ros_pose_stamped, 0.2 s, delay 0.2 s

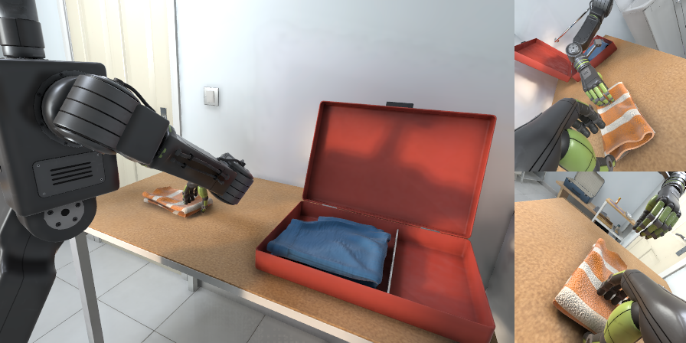R 481 102 21, -2 16 -99, -13 98 16, 60, tips 15 10 124, 21 85 125, 4 86 125, -13 84 122, -28 84 109. L 457 327 132, 3 -14 -99, -18 97 -14, 42, tips 15 -18 124, 21 -75 125, 4 -75 125, -13 -76 122, -28 -77 110. Base. Camera -167 -682 501, 75 58 -33, 62 -78 4
right_pose: {position: {x: 0.4810, y: 0.1017, z: 0.0207}, orientation: {x: 0.063, y: -0.995, z: -0.079, w: 0.005}}
right_gripper: {position: 0.0603}
right_thumb: {thumb_x: 0.0152, thumb_y: 0.0103, thumb_z: 0.1244}
right_index: {index_x: 0.0211, index_y: 0.0851, index_z: 0.1252}
right_middle: {middle_x: 0.0038, middle_y: 0.0860, middle_z: 0.1248}
right_ring: {ring_x: -0.0128, ring_y: 0.0838, ring_z: 0.1217}
right_little: {little_x: -0.0276, little_y: 0.0843, little_z: 0.1091}
left_pose: {position: {x: 0.4569, y: 0.3269, z: 0.1322}, orientation: {x: -0.091, y: 0.993, z: -0.069, w: 0.007}}
left_gripper: {position: 0.0416}
left_thumb: {thumb_x: 0.0148, thumb_y: -0.0185, thumb_z: 0.1245}
left_index: {index_x: 0.0212, index_y: -0.0750, index_z: 0.1252}
left_middle: {middle_x: 0.0040, middle_y: -0.0752, middle_z: 0.1251}
left_ring: {ring_x: -0.0125, ring_y: -0.0756, ring_z: 0.1216}
left_little: {little_x: -0.0276, little_y: -0.0775, little_z: 0.1096}
base: {forward: 0.0000, left: 0.0000, turn_left: 0.000}

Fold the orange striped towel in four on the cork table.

right_pose: {position: {x: 0.4804, y: 0.1082, z: 0.0189}, orientation: {x: 0.064, y: -0.993, z: -0.095, w: 0.009}}
right_gripper: {position: 0.0398}
right_thumb: {thumb_x: 0.0150, thumb_y: 0.0139, thumb_z: 0.1243}
right_index: {index_x: 0.0212, index_y: 0.0774, index_z: 0.1252}
right_middle: {middle_x: 0.0039, middle_y: 0.0780, middle_z: 0.1248}
right_ring: {ring_x: -0.0127, ring_y: 0.0769, ring_z: 0.1217}
right_little: {little_x: -0.0276, little_y: 0.0797, little_z: 0.1090}
left_pose: {position: {x: 0.4570, y: 0.3267, z: 0.1322}, orientation: {x: -0.091, y: 0.993, z: -0.069, w: 0.007}}
left_gripper: {position: 0.0418}
left_thumb: {thumb_x: 0.0150, thumb_y: -0.0188, thumb_z: 0.1245}
left_index: {index_x: 0.0212, index_y: -0.0749, index_z: 0.1252}
left_middle: {middle_x: 0.0041, middle_y: -0.0750, middle_z: 0.1250}
left_ring: {ring_x: -0.0125, ring_y: -0.0754, ring_z: 0.1216}
left_little: {little_x: -0.0275, little_y: -0.0772, little_z: 0.1096}
base: {forward: 0.0000, left: -0.0001, turn_left: 0.000}
